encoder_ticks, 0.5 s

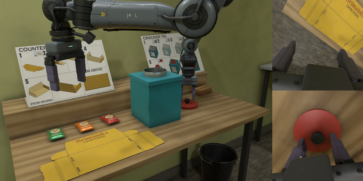R joints 50 26 -118 49 -32 -2 10, 412 -310 873, 0 0 -100, 93 36 0, 55. L joints 20 7 15 79 7 -100 -24, 527 409 1134, 0 0 -100, 0 -100 0, 94. Torso joints 772. Base. Camera -4 863 1320, 51 -80 -31, -85 -53 -3
2615,2347,701,2605,1679,2026,2167,55,2279,2130,2220,2942,2132,910,1775,94,772,0,0,2048

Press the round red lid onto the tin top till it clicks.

2579,2300,699,2514,1695,2060,2155,55,2278,2130,2220,2942,2132,910,1775,94,772,0,0,2048
